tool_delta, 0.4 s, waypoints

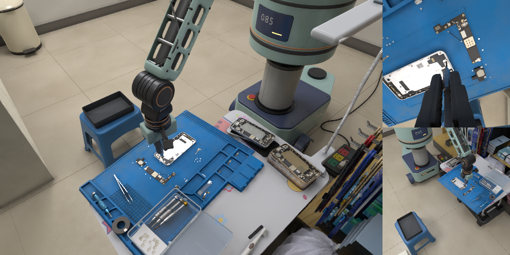R -93 605 490, 0 100 0, -83 0 -56, 10. Camera 1083, -1 71 70, 100 1 0

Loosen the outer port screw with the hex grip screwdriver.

R500499506500500494490
